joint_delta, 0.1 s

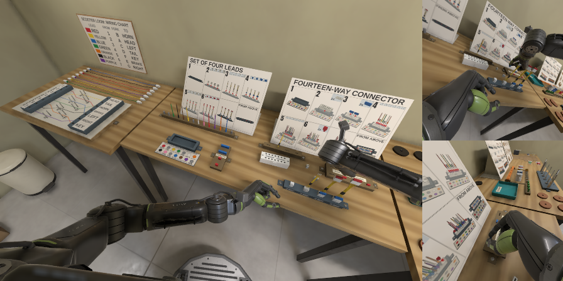R joints 62 56 -87 89 28 -86 164, 535 -461 861, 54 -14 -83, -28 -96 -2, 0, tips 15 37 124, 16 55 124, 7 44 67, -10 41 60, -22 40 54. L joints 30 17 -80 96 -14 -20 126, 351 -192 856, -16 -91 -37, -99 17 0, 7, tips 15 -31 124, 15 -63 125, 7 -43 74, -10 -41 65, -21 -39 60. Torso joints 461. Base. Head 6 49. Camera 101 6 1427, 65 7 -75, 10 -99 0

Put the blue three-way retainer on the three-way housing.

R527557541575553466472500t500503499i500499500m500500499r500500500l500500500 Lt501500500i500500500m500500500r500500500l500500500 B500500500
